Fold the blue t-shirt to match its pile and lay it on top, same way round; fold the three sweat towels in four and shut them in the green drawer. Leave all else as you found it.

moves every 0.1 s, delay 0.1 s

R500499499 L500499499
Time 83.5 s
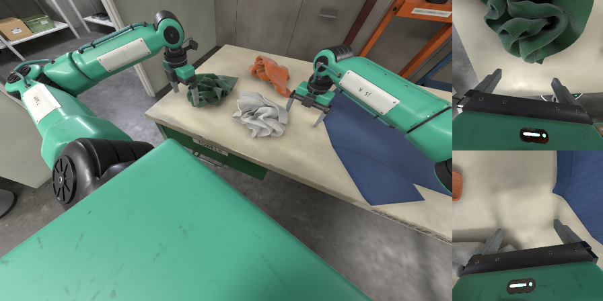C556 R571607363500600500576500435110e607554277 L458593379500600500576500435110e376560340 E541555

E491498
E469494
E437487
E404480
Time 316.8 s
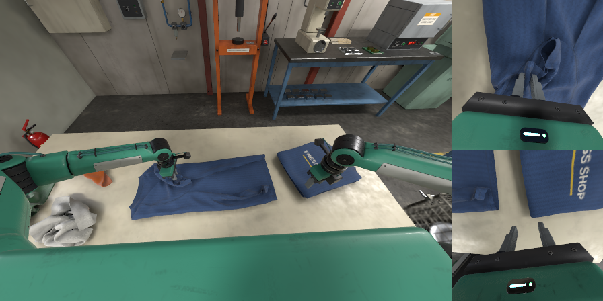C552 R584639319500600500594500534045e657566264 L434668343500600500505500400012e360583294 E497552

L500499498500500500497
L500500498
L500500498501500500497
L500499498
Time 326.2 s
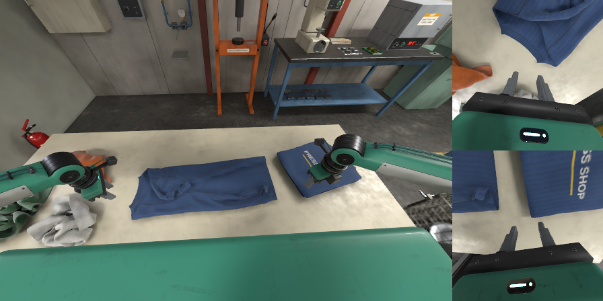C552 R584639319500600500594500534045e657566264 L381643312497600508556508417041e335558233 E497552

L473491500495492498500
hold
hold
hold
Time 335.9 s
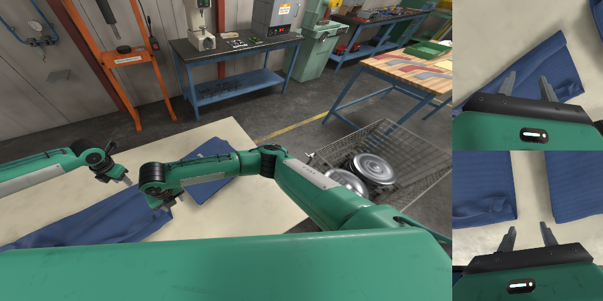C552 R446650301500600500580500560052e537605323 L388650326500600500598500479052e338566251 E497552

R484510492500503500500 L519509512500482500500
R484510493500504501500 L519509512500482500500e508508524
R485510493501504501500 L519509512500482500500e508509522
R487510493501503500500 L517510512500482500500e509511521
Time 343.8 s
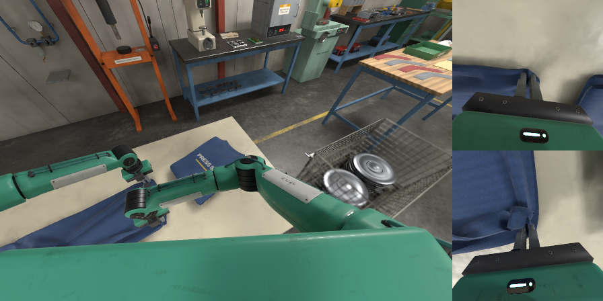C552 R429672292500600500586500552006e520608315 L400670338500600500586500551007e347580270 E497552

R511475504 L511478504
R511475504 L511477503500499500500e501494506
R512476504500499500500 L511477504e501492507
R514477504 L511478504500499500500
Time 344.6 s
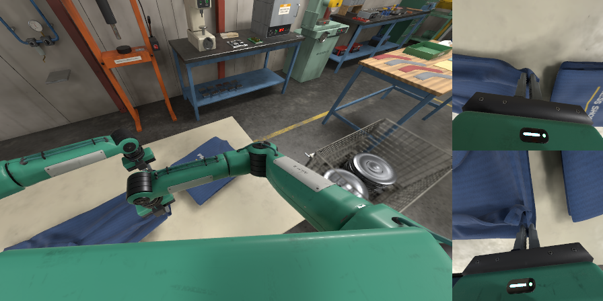C552 R439653296500600500584500554006e528601323 L409653341500600500584500554007e347576274 E497552

R516478505500498500500 L512478503500498500500
R514480504 L512480503
R509488502 L508487502
hold
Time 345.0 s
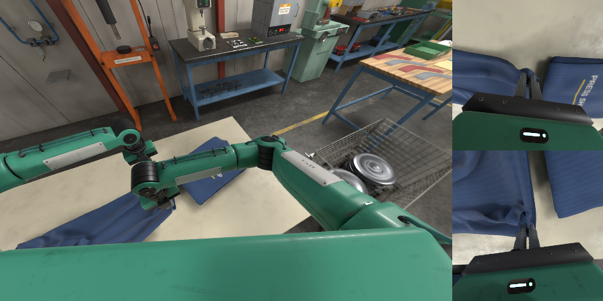C552 R445644299499600500583500556006e534597327 L413644343500600500583500556007e348574278 E497552

R501499499
hold
hold
hold
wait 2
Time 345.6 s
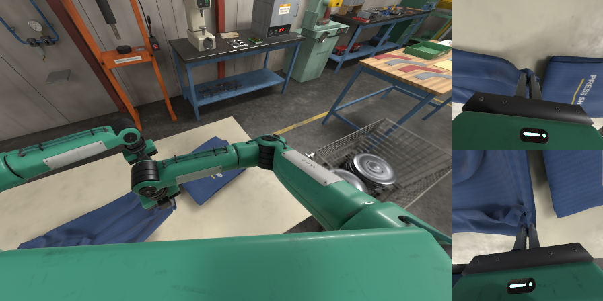C552 R445644299500600500583500556006e534597327 L413644343500600500583500556007e349574278 E497552

hold
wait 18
R508488501499499501500 L506488500500498501500
R515477504498498501500 L511477502499498502500
R519474506498497502500 L513473502498498502500
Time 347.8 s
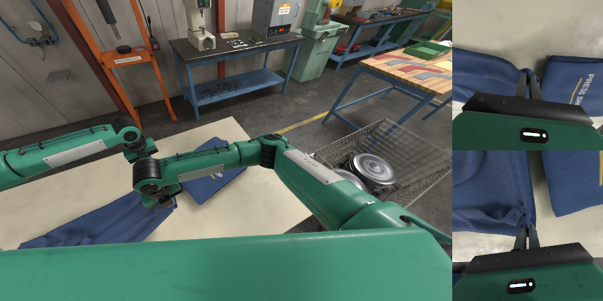C552 R448641299499600499582501557006e536596328 L415641343499600500582501557007e349574278 E497552

R518474506498498502500 L512474502498498502500
R517474505498498501500 L512474502498498502500e507491515
R517474505498498501500 L511474502498497503500
R517474505498498502500e519482510 L512473501
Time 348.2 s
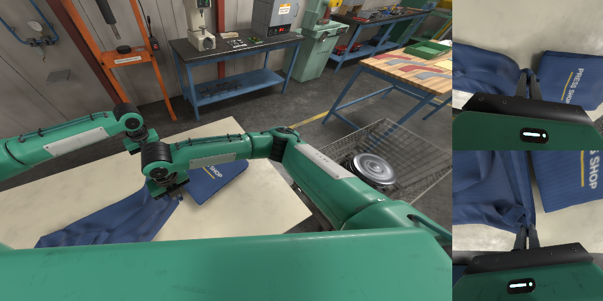C552 R455630302496600496580505559006e543592331 L419629344496600496580505559007e351571284 E497552

R518474505498497502500e520470513 L512473502499498502500
R518474505498497502500e521473511 L512474502498498502500
R517474506498498502500 L513475503498497502500
R516475509499498501500 L515476508499497502500
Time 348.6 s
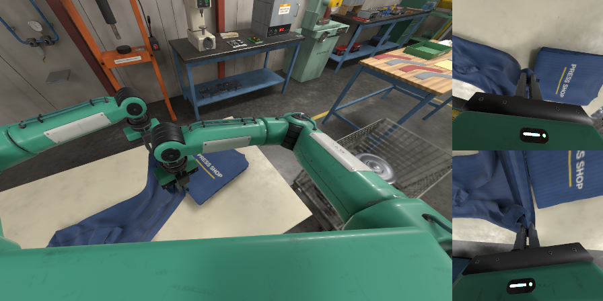C552 R462618305493600493578510562006e552582336 L424618346494600494578509562007e355567290 E497552

R516476512499497501500 L516476512499497502500
R516477513499497502500 L516477513499497502500
R517477513499497502500 L516477513499497502500
R517477513499496501500e522476504 L516476513499497502500e517485521
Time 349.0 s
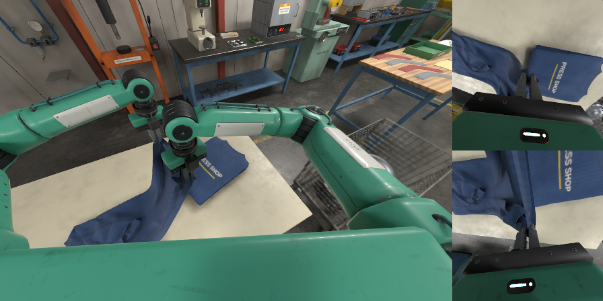C552 R468608311491599491575512565006e559578337 L431608351491599492575512565007e361564298 E497552

R516478513499497501500e522473504 L517478513499497502500e517477520
R517486515499498501500e523486501 L517486515499497502500e519482519
R518495516499498502500e524499498 L518496516
R519505518499499502500 L519505517499499501500
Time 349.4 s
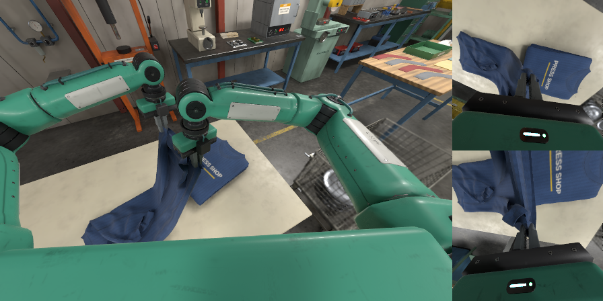C552 R475601318489599490572515568006e569569339 L438601358489599489572515568007e369556307 E497552

R519512518499500501500 L519511518499500502500
R520515518499500501500 L519514518
R520514518499500501500 L519515518500500501500
R519514518499500501500 L519514518500500501500
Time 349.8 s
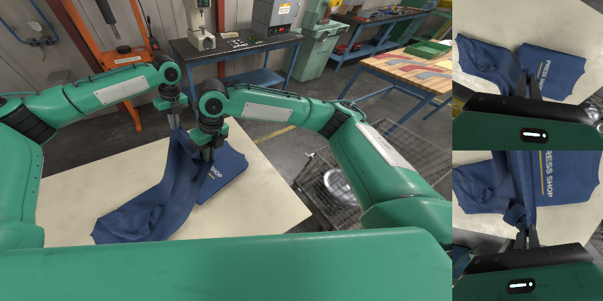C552 R483607326487598488571518568006e579573336 L446606366487598488572518568007e378558314 E497552

R519514517499500501500 L519514517499500502500
R518517516499500501500 L517517516
R517520515499500501500 L516520514500500501500
R515521513499500501500 L515522513500500501500
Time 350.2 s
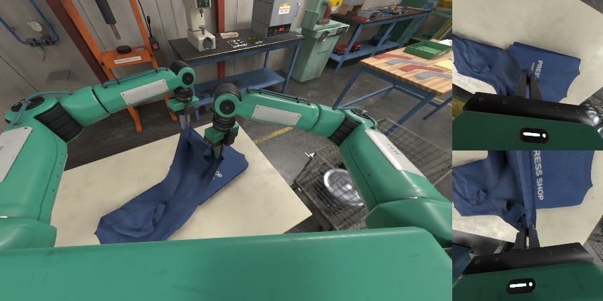C552 R491614334486598486571520568006e589577333 L453614374485598486571520567007e389561321 E497552

R514522512 L515522512500500501500
R515522513499500501500 L515522512499500501500
R515522512 L514522512e525508509
R515522512500500501500 L514522512500500501500
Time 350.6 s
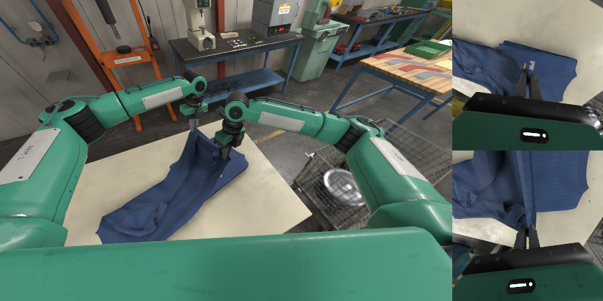C552 R497624340484597484571523567006e595582329 L460624380484597484571523567007e399566325 E497552

R515522512500500501500 L514522512500500501500
R515522513499500501500e510515490 L514523512500500501500
R514521512499500501500e507514491 L513521511500500501500
R508513507e505507495 L509512507500500501500
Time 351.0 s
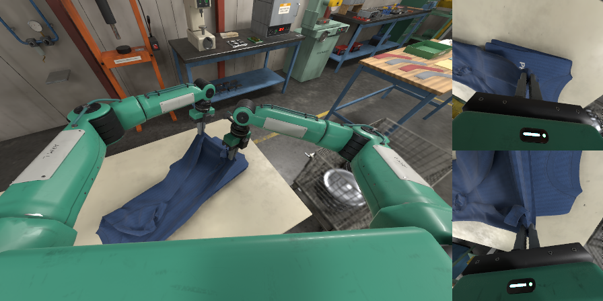C552 R504635346483597483570525567006e600587325 L466634386482597483571524566007e409570328 E497552

hold
hold
L498498498
hold
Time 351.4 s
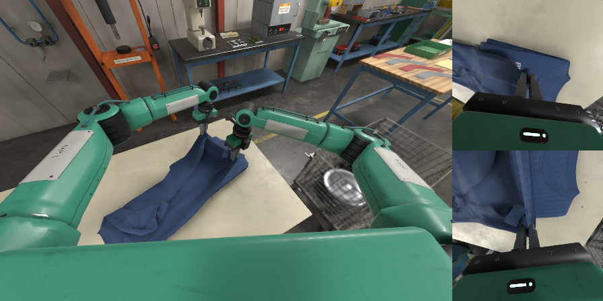C552 R505637348482597483570525567006e602589324 L468636388482597483571525566007e414571329 E497552

hold
L499500499
R499499498
hold
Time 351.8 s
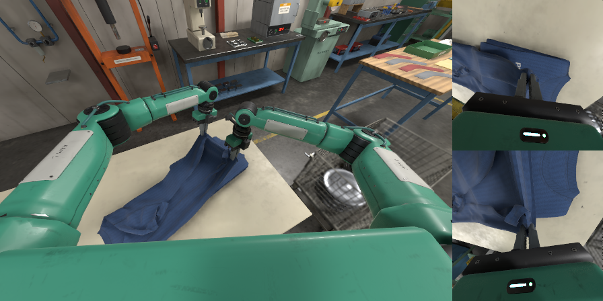C552 R505637348482597483570525567006e602589324 L467637387482597483571525566007e414571329 E497552

hold
hold
hold
R503506503 L502505502
R506513506 L505512506
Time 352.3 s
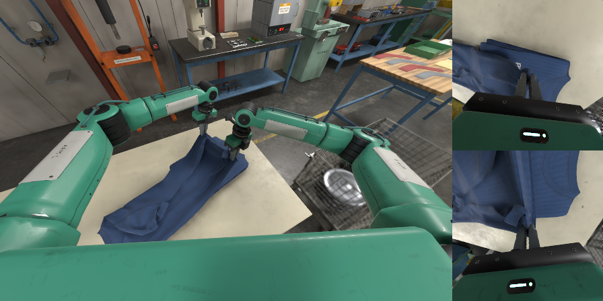C552 R505637348482597483570525567006e602589324 L467637388482597484571524566007e414572329 E497552

R508515507 L507515508
R508515508 L507514507
R507515508 L506514507
R507515507 L506514507
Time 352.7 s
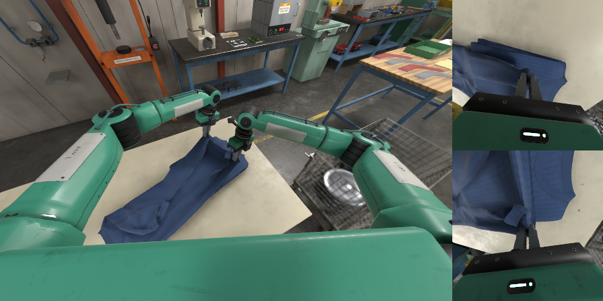C552 R508644351482597483570525567006e603591323 L470644391482597483571525566007e420575329 E497552

R507515506 L506514507
R507515507 L506514507
R507515507 L507514506
R507515506501500499500 L506513506501500499500
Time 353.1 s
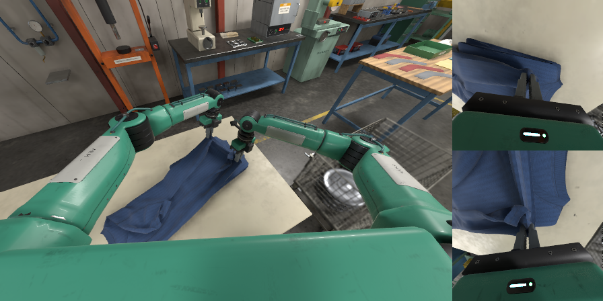C552 R512652355482597483570525567006e603594321 L474651396482597483571525566007e431579330 E497552

R507516506502500498500 L506513505502500498500
R507516506502500498500 L506513505503500498500
R507516505502500498500 L506514505
R506514505 L506512504502500499500
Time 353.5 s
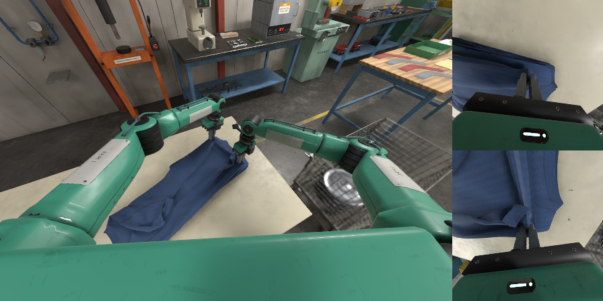C552 R514659358484598485571522567006e604596320 L476657399484598486571521567007e435582329 E497552

R504509503501499499500 L504507502
hold
hold
hold
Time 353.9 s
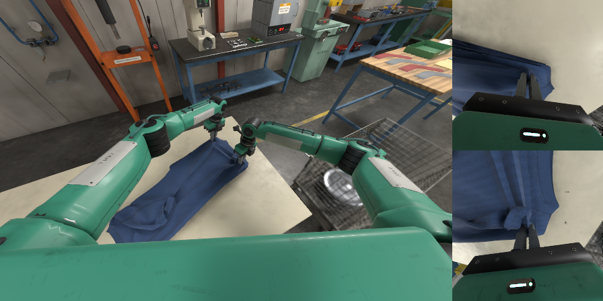C552 R516662359486598486571520568006e603597319 L478660400485598487571520567007e440583328 E497552

hold
R501498501502501498540 L501499500501500498540
R503498502503501497540 L502498501503500496540
R503497502503500497531 L503498502504499496532
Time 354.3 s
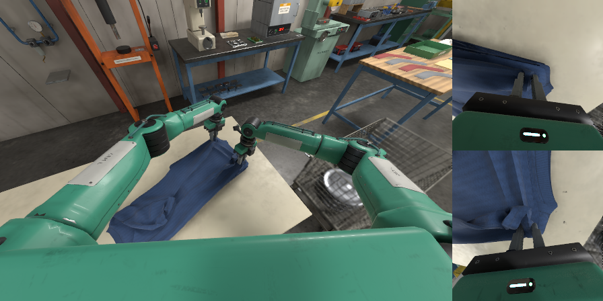C552 R516662360487598488572517568030e603597320 L478659400487598488572518567029e439583328 E497552

R503497502503499496500 L503497502503499496500
R503494502504500496500e498492505 L503494502503500496500
R503491502504500496500 L502491501504500496500e490494502
R502485502504500496500 L501486501505500496500
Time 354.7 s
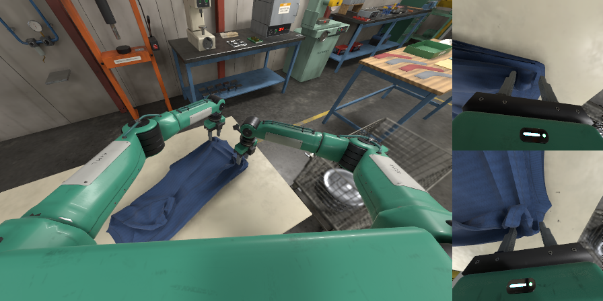C552 R518660361493600493572510569050e603595321 L480658402493599493572510568050e435583328 E497552

R501480500504500495500 L500482500504500496500
R502478497504500496500 L497481497503500496500
R503480493503500497500 L492481494503500496500
R506482486 L482482487
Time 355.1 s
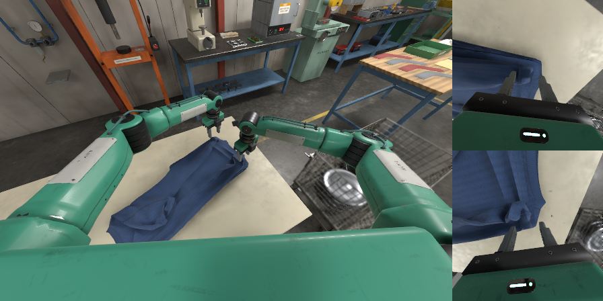C552 R519652361499600499572502569050e604590322 L480651402498600499573502569050e426580329 E497552

R508483478 L472484480
R509483474 L467484477
R509483474 L467484477e459490490
R510484474 L467484477500500500500
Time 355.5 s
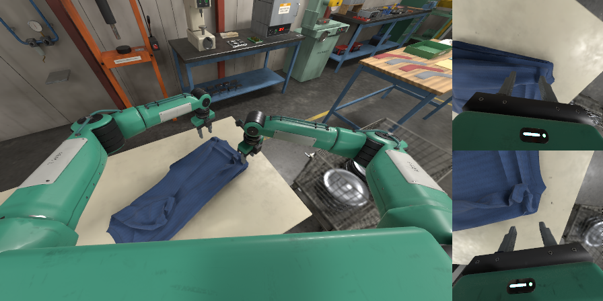C552 R524644351500600500572500569050e612587319 L466643392500600500573500569050e402576325 E497552

R510484474 L467484477
R509484475 L468485477
R509485477e511491495 L470486478
R505491485 L481491486
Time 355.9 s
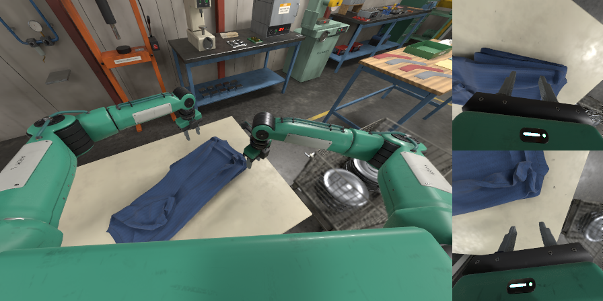C552 R528638341500600500572500569050e617585317 L454638384500600501573500569050e389573319 E497552

hold
R500500499
hold
B499501501
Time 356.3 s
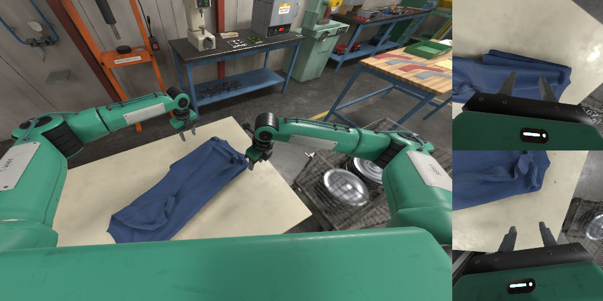C552 R528637339500600500572501569050e619583316 L451637382500600500573500569050e384572317 E497552

L500498498 B494506508
B484514520
B473523534
B464531545
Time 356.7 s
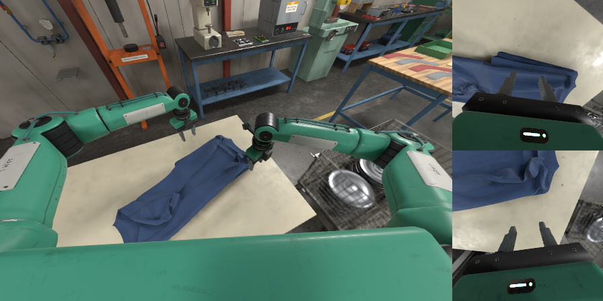C552 R528637338499600499572501569050e619583314 L450637380499600500573501569050e384572318 E497552

B458536551
B457536552
B460533550
R504501501500500500500 B466529543
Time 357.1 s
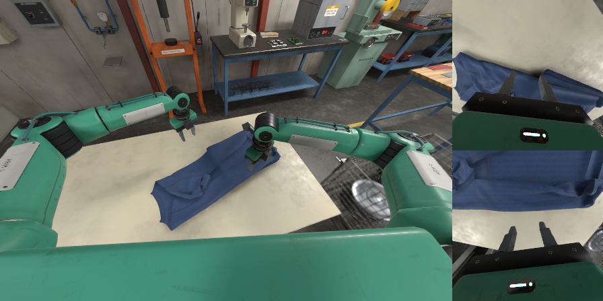C552 R529636339500600500572500569050e624583316 L451636381500600500573500569050e389572322 E497552

B474522532
B485513519
hold
hold
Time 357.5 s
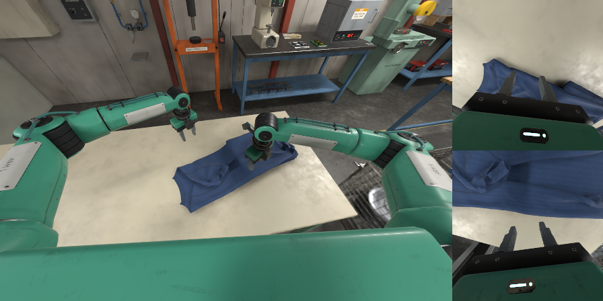C552 R529636340501600500572500569050e621584317 L452636382500600500573500569050e386572319 E497552

hold
hold
hold
hold
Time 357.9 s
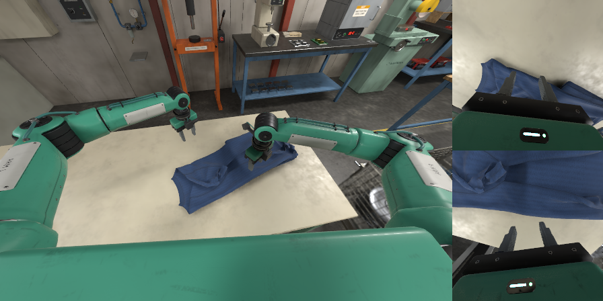C552 R528637339500600500572500569050e618583316 L451636381500600500573500569050e384572317 E497552

hold
hold
hold
hold
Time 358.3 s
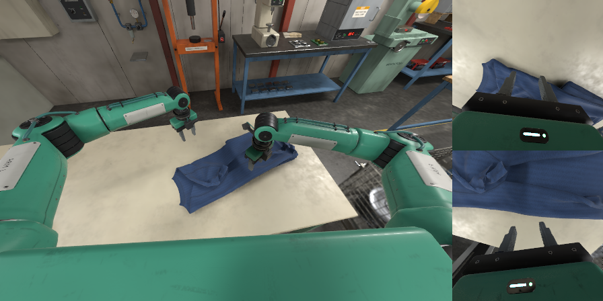C552 R528637339500600500572500569050e618583316 L451636381500600500573500569050e384572317 E497552

R484503490500502500503 L497503493500502500503
R468508482500504500500 L494508489500504500500
R462510479500505500500 L492510487500505500500
R463510480500505500500 L492510488500505500500
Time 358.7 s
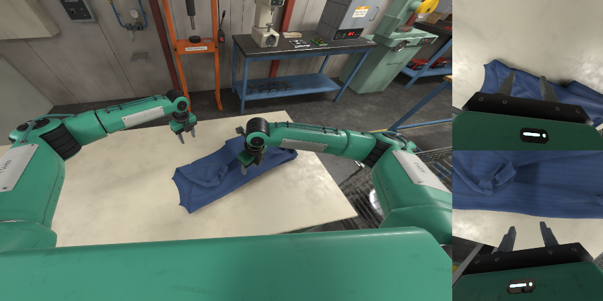C552 R520639334500600500575500566053e613586319 L449639379500600500575500566053e382573316 E497552

R464510480500505500500 L493510487500505500500
R465510480501505500500 L494510487500505500500
R464510479500505500500 L494509487500504500500
R463509479500505500500e463513509 L494509487500505500500
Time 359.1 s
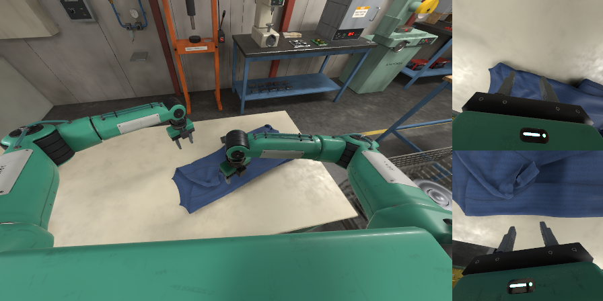C552 R504644326500600500580500560053e598594324 L446644373500600500580500560053e378575312 E497552

R464509480500505500500 L493510488500505500500
R464510480500505501500 L494510488500505500500
R465510480500505501500 L494509488500505500500
R465510480501504500500 L494509487500504500500
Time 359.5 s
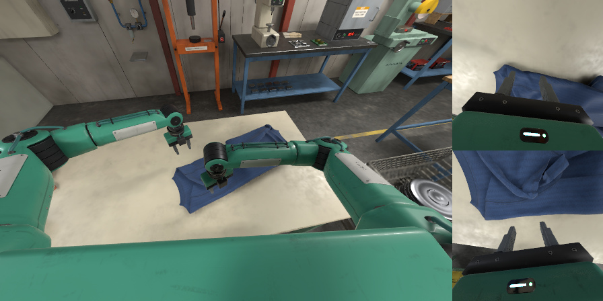C552 R488649317500600500584500553053e582600327 L443648368500600500584500553053e375577309 E497552

R465510479500504500500 L494509487500504500500
R465509480500505501500 L494510488500505500500
R470511483500504501500 L495511488500504500500e494502494
R477513486500502500500 L496512488500503500500e495502495
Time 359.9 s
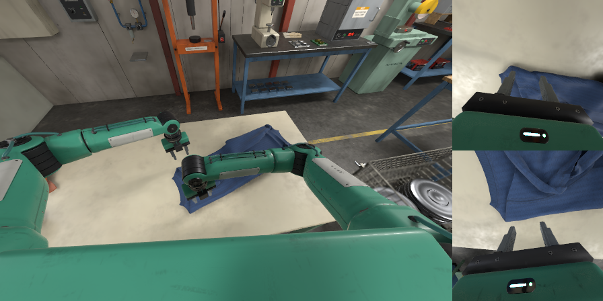C552 R472653308500600500588500548053e565607326 L441653363500600500588500547053e371579306 E497552

R483514490 L496512488
R487515493 L496513488
R489515494 L497514488
R490516494e490504496 L497514488
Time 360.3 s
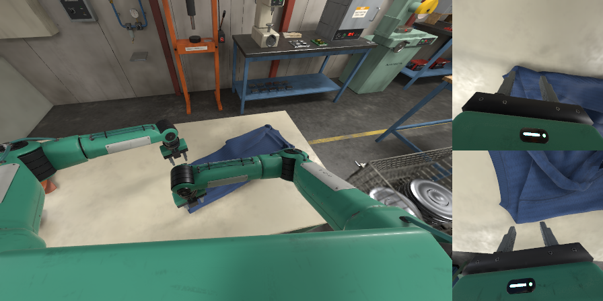C552 R464660304501600500588500547053e556611323 L439659359500600500589500546053e369580303 E497552

R489516493 L496514489
R490515494 L496513490
R494508497 L499507493
hold
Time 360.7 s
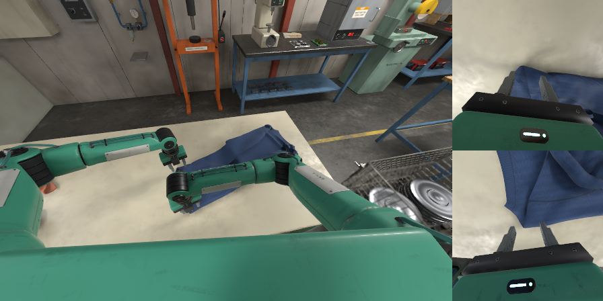C552 R460667302501600500588500547053e551613321 L437666354500600500589500546053e367583300 E497552

hold
L501499499
hold
hold
R501503500501501499500 L500503500501500499500
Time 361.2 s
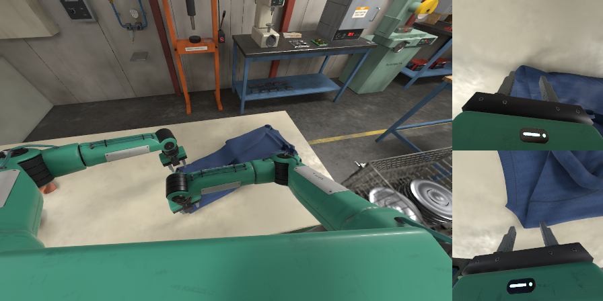C552 R459667302500600500588500547053e550614321 L437666354500600500589500546053e367583300 E497552

R501506501501501498500 L500506501501500498500
R501507501501500498500 L500507501501500498500
R501507501502500498500 L500506501502500498500
R501507501502500498500 L500506501502500497500
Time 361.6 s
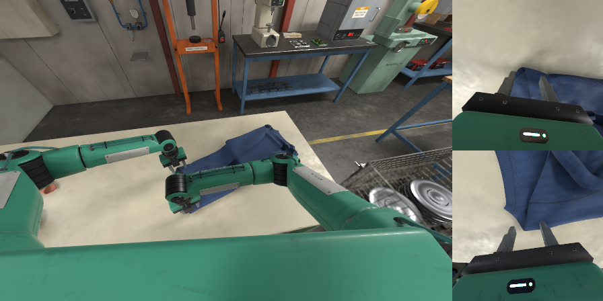C552 R459669303503600501589497546053e549614320 L437669355502600501589498546053e366585299 E497552

R501506501501500498500 L500506501
R501506501501500498500 L499507501501500498500
R501507501501500498500 L500506501502500497497
R501504500501500498500 L500503500501499499509
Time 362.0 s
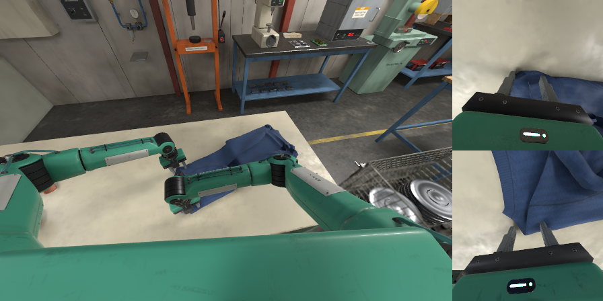C552 R460673304506600503589493546053e547614320 L436672356506600503589493546053e366586297 E497552

hold
L501503499500500500500
hold
hold
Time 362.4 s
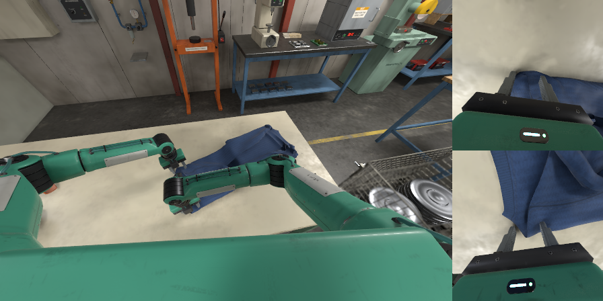C552 R459674304508600504588491546052e546614320 L436672356507600504588492546052e365587297 E497552

hold
R502501500500500500497 L501502499501500500497
L502501499
R502501500 L502501500500500499497
R503501500500500500497 L503501500
R503501501 L503501500500500500497
